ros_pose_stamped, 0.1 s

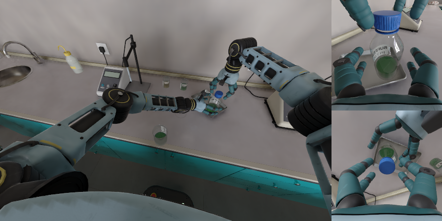R 627 -165 161, 2 0 -100, 45 89 1, 55, tips 19 -36 131, 19 35 131, -19 36 131, -19 -35 131. L 620 -152 75, 47 -84 -28, -87 -49 -1, 99, tips 19 58 131, 19 -57 131, -19 -57 131, -19 57 131. Camera 129 14 579, 60 13 -79, 22 -98 0
right_pose: {position: {x: 0.6271, y: -0.1646, z: 0.1612}, orientation: {x: 0.232, y: 0.973, z: 0.001, w: 0.010}}
right_gripper: {position: 0.0548}
right_thumb: {thumb_x: 0.0186, thumb_y: -0.0356, thumb_z: 0.1311}
right_index: {index_x: 0.0186, index_y: 0.0354, index_z: 0.1309}
right_middle: {middle_x: -0.0186, middle_y: 0.0355, middle_z: 0.1310}
right_ring: {ring_x: -0.0186, ring_y: -0.0355, ring_z: 0.1311}
left_pose: {position: {x: 0.6199, y: -0.1516, z: 0.0754}, orientation: {x: 0.689, y: -0.405, z: 0.520, w: 0.301}}
left_gripper: {position: 0.0985}
left_thumb: {thumb_x: 0.0186, thumb_y: 0.0576, thumb_z: 0.1314}
left_index: {index_x: 0.0186, index_y: -0.0572, index_z: 0.1309}
left_middle: {middle_x: -0.0186, middle_y: -0.0573, middle_z: 0.1309}
left_ring: {ring_x: -0.0186, ring_y: 0.0571, ring_z: 0.1308}

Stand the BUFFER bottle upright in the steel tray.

right_pose: {position: {x: 0.6163, y: -0.1659, z: 0.2014}, orientation: {x: 0.211, y: 0.977, z: 0.009, w: 0.025}}
right_thumb: {thumb_x: 0.0190, thumb_y: -0.0357, thumb_z: 0.1312}
right_index: {index_x: 0.0186, index_y: 0.0350, index_z: 0.1308}
right_middle: {middle_x: -0.0186, middle_y: 0.0354, middle_z: 0.1309}
right_ring: {ring_x: -0.0186, ring_y: -0.0353, ring_z: 0.1311}
left_pose: {position: {x: 0.5946, y: -0.1060, z: 0.0914}, orientation: {x: 0.688, y: -0.406, z: 0.520, w: 0.302}}
left_thumb: {thumb_x: 0.0186, thumb_y: 0.0575, thumb_z: 0.1314}
left_index: {index_x: 0.0186, index_y: -0.0575, index_z: 0.1308}
left_middle: {middle_x: -0.0186, middle_y: -0.0574, middle_z: 0.1308}
left_ring: {ring_x: -0.0186, ring_y: 0.0575, ring_z: 0.1307}
